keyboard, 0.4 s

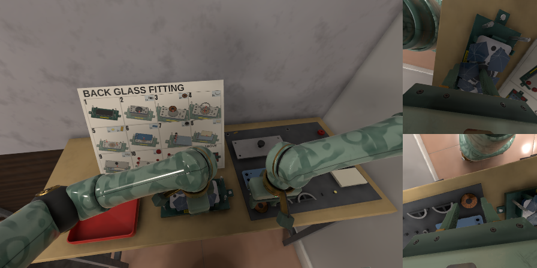R 176 503 180, 0 100 0, -99 0 -11, 50. L -17 506 184, -1 100 4, -22 -4 97, 47. Base. Head -7 49. Camera 546, 0 75 66, 100 0 0

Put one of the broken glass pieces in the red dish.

L> a10 r28 x3
